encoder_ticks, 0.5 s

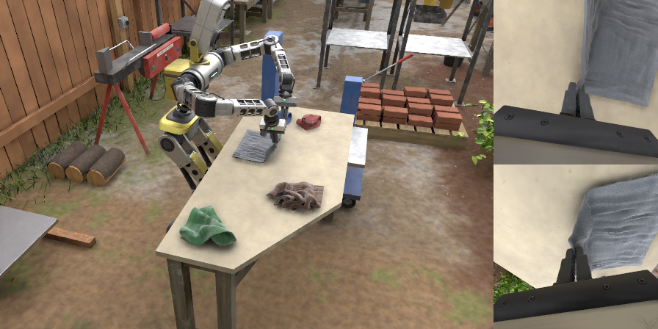R joints 105 49 -113 97 -69 61 -50, 481 -176 865, 7 34 -94, -100 -1 -8, 5. L joints 105 28 -114 96 108 -52 -28, 475 34 860, 9 -34 -94, -100 -3 -8, 3. Torso joints 320. Base. Camera 831 -1738 1803, -25 79 -56, 95 30 1
3242,2605,765,3157,1260,2737,1475,5,3247,2361,753,3137,3273,1453,1730,3,320,0,0,2048

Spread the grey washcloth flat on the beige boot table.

3155,2520,782,2985,1295,2740,1380,5,3153,2309,776,2968,3303,1430,1614,3,320,0,0,2048
